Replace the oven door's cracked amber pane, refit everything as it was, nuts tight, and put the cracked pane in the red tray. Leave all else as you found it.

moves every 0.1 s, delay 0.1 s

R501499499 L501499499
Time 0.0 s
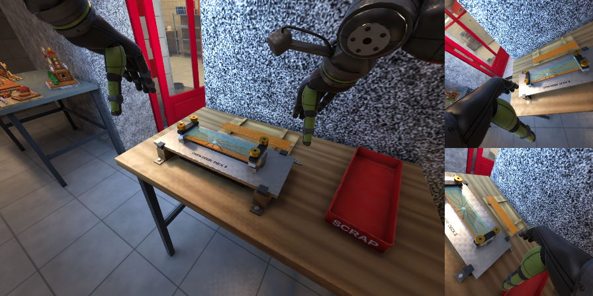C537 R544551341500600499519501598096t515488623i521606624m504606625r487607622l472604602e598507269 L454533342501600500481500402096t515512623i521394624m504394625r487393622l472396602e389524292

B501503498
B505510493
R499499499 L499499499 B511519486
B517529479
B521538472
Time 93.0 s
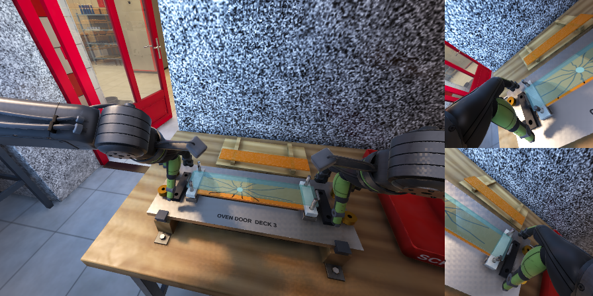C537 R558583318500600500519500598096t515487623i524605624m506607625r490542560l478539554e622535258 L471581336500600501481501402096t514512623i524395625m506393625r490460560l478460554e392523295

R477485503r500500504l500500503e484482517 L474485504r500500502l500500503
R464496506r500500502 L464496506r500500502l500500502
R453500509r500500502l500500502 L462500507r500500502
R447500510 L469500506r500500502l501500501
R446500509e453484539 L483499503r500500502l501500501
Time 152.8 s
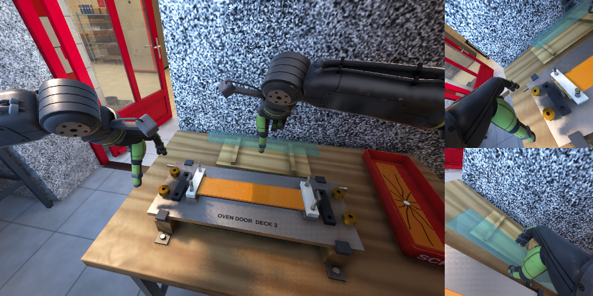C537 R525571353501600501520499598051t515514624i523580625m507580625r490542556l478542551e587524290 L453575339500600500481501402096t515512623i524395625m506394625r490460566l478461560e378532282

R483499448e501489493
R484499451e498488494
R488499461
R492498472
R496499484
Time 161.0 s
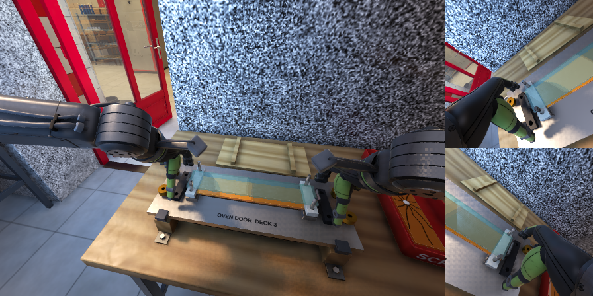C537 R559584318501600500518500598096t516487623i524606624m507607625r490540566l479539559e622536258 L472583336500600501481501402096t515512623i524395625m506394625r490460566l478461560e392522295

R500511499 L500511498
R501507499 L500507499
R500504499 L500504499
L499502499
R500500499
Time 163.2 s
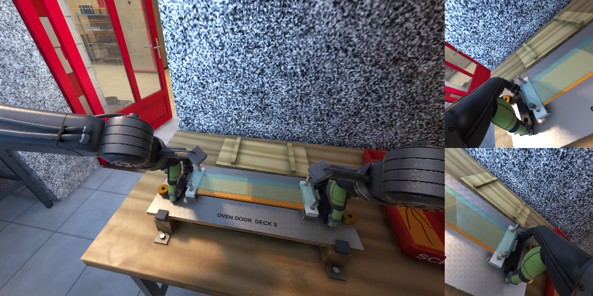C537 R558587318500600501519499598087t515497625i523599625m506599625r490540559l479540554e622537258 L471586335500600500481500402088t515503625i524400626m506401625r491460559l479460554e392523295

R498460499e496480496 L502460499e501484489
R494464499r499501498l500501498e493482501 L509465497e508483495
R488476501 L516476497i499509502r500499499l500499498e515483502
R479488504 L522488498
R475497505r500502499 L523496498
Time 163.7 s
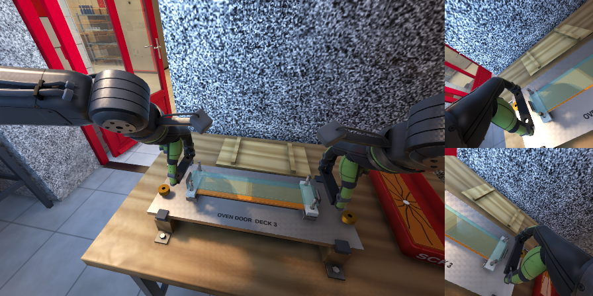C537 R556572318500600501519499598087t515497625i523599625m506599625r490541556l478541551e620529259 L475571335500600500481500402087t515503625i524401626m506401626r490459557l478459552e395516294

R482501503 L514500498i499508502r500498499
R492501501 L504500498
L500500498
hold
hold
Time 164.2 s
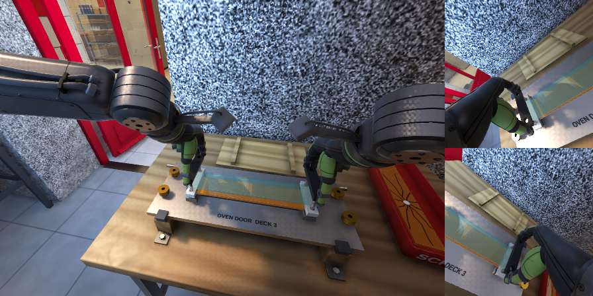C537 R548572320500600501519499598087t515497625i523599625m506599625r490543556l478541551e614526265 L482571334500600500481500402087t515503625i523400626m506401625r490457556l478458551e401512296

R500499499
R500499498500501500500
R499500498 L500499499500499500500
R499501498 L500501498
R500503498 L500502498
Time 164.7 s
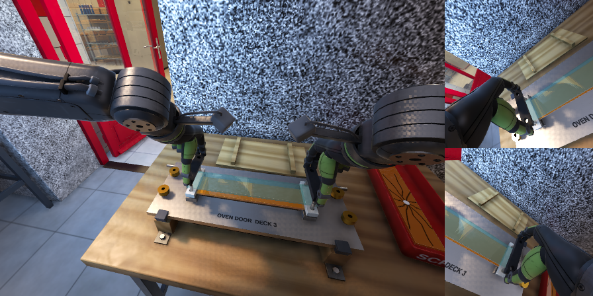C537 R548572320500600501520499598087t515497625i523599625m506599625r490543556l478541551e614526266 L482571334500600499482499402087t515503625i523400626m506401625r490457556l478458551e401512297

R500504499 L500504499
R500504499 L500505499
R500503499 L500503500
R500501499
hold
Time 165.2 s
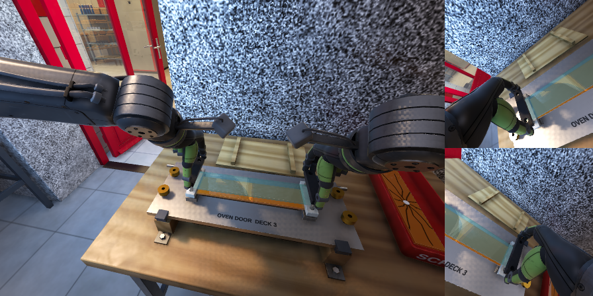C537 R548575320500600501520499598087t515497625i523599625m506599625r490543556l478541551e615527266 L482573334500600499482499402087t516503625i523401626m506401626r490457556l478458551e402513297

hold
R500500500497500501500 L500500501498500500500
R500502501495500501500 L500502502496500501500
R500506501 L500505501
R500508500 L500508501
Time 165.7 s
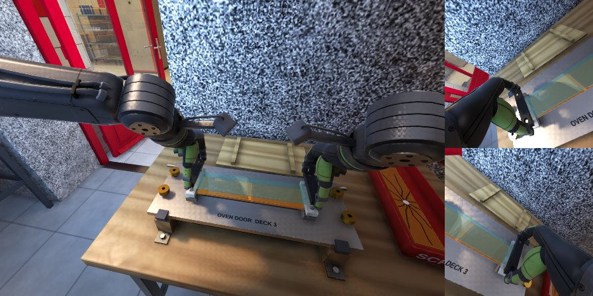C537 R548576320499600496520504598087t515497625i523599625m506599625r490543556l478541551e614528267 L482574334499600496482496402088t516504625i523401626m506402625r490457556l478458551e402513298

R500508499503500500500 L500509500502500499500
R499506498504500499500 L500507498504500499500
R499503498503500499500 L500504498
R500501498 L500502499501500500500e501498499
Le501498499
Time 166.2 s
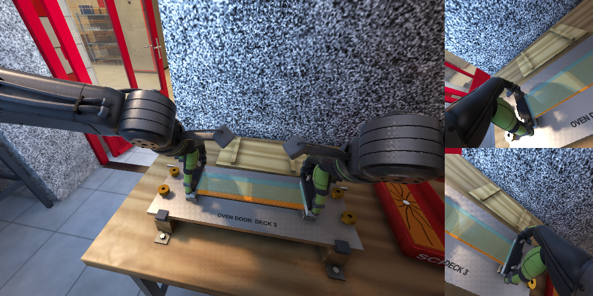C537 R548580320500600500520500598087t515497625i523599625m506599625r490543556l478541551e615529267 L482578334500600500482500402088t515504625i523401626m506402626r490457556l478458551e402515299

Rt500524501i499484502 L500501499500500500500
hold
hold
R500500499t500512501i500492501m500494500 L500502499t500488501i500504501m500504500
Rt501500500i500500499m500499500 Lt499500500i500499500m500501500
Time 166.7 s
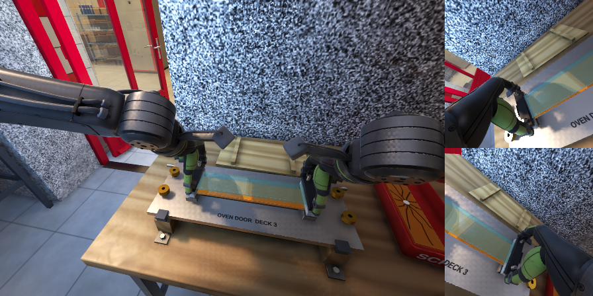C537 R548580320500600500520500598087t514497625i523599625m506599625r490543556l478541551e615529267 L482578334500600500482500402088t515504625i523401626m506402626r490457556l478458551e402514299

Rt500498500i500502500m500502500 Lt500502500i500498500m500498500
R500498499t500496500i500504500m500504500 L500499499t500504500m500496500
R499489499t500493499i500505500m500507500r500499502l500499501 L500490499t501503500m500495500
R499480499i500505499r500496503l500498505e498489496 L499481499
R500479498t501496499m500503500r500499505l500499504e498488495 L495479498t500503499i500498500m500496500r500501504l500501503
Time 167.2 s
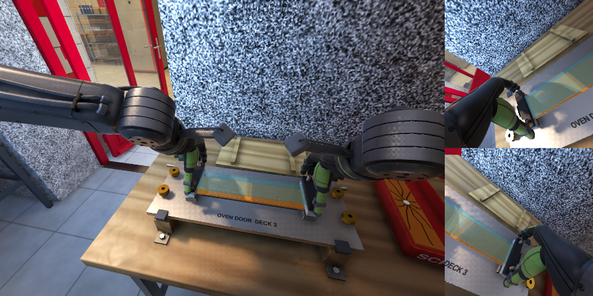C537 R548576320500600500520500598096t514490624i524605624m506606625r490542557l478540552e614527266 L481574334500600500482500402096t516509624i523399626m506396625r490457556l478458551e402513297

R502483497i500501500r500499504l500499503 L488483496i500497499
R509490494r500500506l501499505 L475491494t499503499i500497499r500502507l501502506
R518496489r500499505l501499504 L464498491500501500500l500501503
R529499482r500500504l501500504 L462506490i501496499r500500503
R537500477r500500502 L466514491r500500502l500500502e469527479
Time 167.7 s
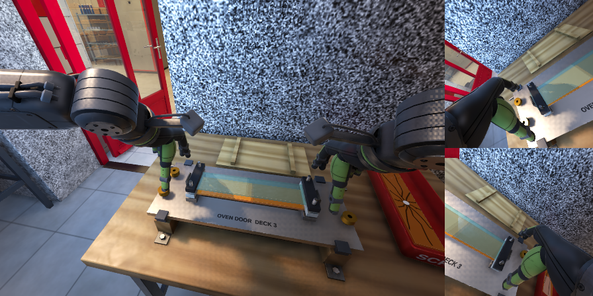C537 R554572316500600500520500598096t515488623i524606624m506607625r490540564l479539558e618527261 L469571331501600500481500402096t515512623i523397625m506394626r490459563l478460556e391518291

R534506479 L479522494r500500502e481521488
R525514485 L492525496e491515498
R514524493 L498518499r500500502l500500502e497507502
R504527498
R500517500
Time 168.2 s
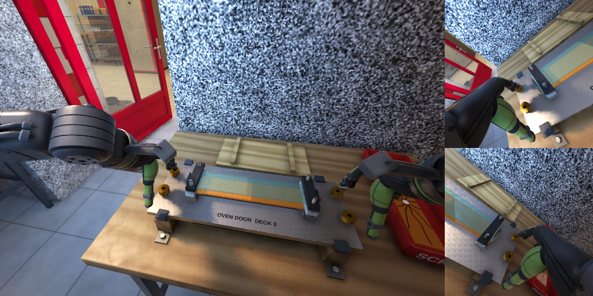C537 R567579308500600500520500598096t515488623i524606624m506607625r490540566l479539560e627538245 L461581330500600500481500402096t515512623i524395624m506394626r490459566l478460559e382528286

Ll501501501
hold
hold
R500500500
hold
hold
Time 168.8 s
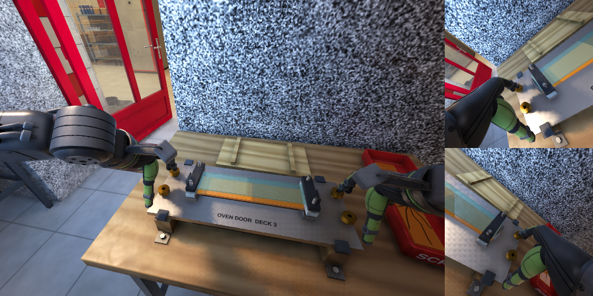C537 R567582308500600500520500598096t515488623i524606624m506607625r490540566l479539560e628540245 L461581330500600500481500402096t515512623i524395624m506394626r490459566l479461560e382528286

hold
R500501500t500502501i500498501m500497500 L500501500501501500500t500496501i500503501m500502500
R500503500500499500500t500512501i500488501m500488500 L500502500t500484501i500514501m500512500
R500504500t500511501m500488500 L500503500
R500504500t500513500i500488500m500488500 L500504500t500487500i500511500m500511500
R500504500t500511500i500489500m500488500 L500505499t500488500i500510500m500511500
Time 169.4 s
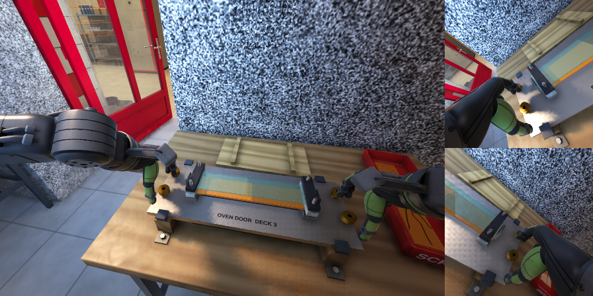C537 R567584309500600500519500598081t515499624i524594625m506596625r490540566l479539560e628541244 L461582330500600500480500402076t515498624i524408626m506405626r490459566l479461560e382528286

R500504500t500512500i500488500m500488500 L500505499t500485500i500511500m500512500
R500505500t500515500i500488500m500488500 L499505500t500486500i500510500m500512500
R500505499t500512500i500488500m500488500 L499505500t500488500i500511500m500512500
R499504499t500510500i500488500m500488500 L500504499t500491500i500512500m500512500
R500503500t500509500i500488500m500488500 L500503499t500492500i500513500m500513500
